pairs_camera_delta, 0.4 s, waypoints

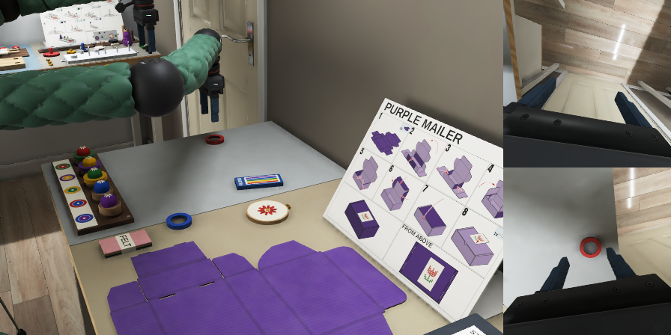R -125 -161 1631, 1 91 42, -44 -38 81, 70. L -357 -420 1863, 1 90 43, -44 -38 81, 110. Base. Camera 647, -1 -90 -43

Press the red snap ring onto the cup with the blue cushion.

R: position x=+12 y=+22 z=+23 rotation rx=+0.3 ry=+0.2 rz=-0.5 | L: position x=+0 y=+0 z=+0 rotation rx=+0.1 ry=+0.0 rz=+0.0 | base forward=+0 left=+0 turn_left=+0.0
